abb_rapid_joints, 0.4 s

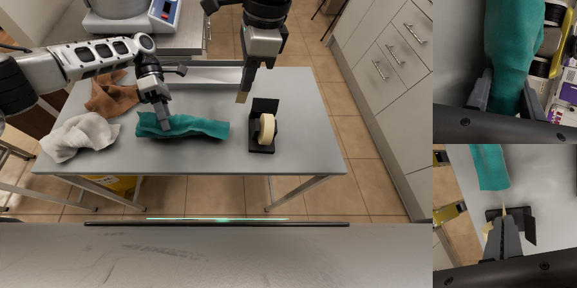R joints 97 29 -93 103 103 -86 -17, 398 -62 973, -10 7 -99, 99 0 -10, 1. L joints 70 27 -93 61 127 -105 -46, 373 131 847, -79 -31 -53, -56 0 83, 34. Torso joints 399. Base. Head 0 62. Camera 104 0 1253, 47 0 -88, 0 -100 0
T_ROB_R: MoveAbsJ [96.8,28.8,-93.1,102.6,102.7,-86.5,-16.7], vmax, fine, tool0;
T_ROB_R: g_MoveTo 1.5;
T_ROB_L: MoveAbsJ [69.8,26.8,-93.1,60.8,127.2,-104.6,-46.1], vmax, fine, tool0;
T_ROB_L: g_MoveTo 33.5;
Set_torso [399.1];
Set_base [0.0,0.0,0.0];
Set_head [0.1,62.0];

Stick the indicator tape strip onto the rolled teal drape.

T_ROB_R: MoveAbsJ [95.8,23.4,-92.6,104.9,99.9,-83.0,-9.2], vmax, fine, tool0;
T_ROB_R: g_MoveTo 2.7;
T_ROB_L: g_MoveTo 31.2;
Set_base [-0.1,0.0,0.0];
Set_head [0.3,61.9];
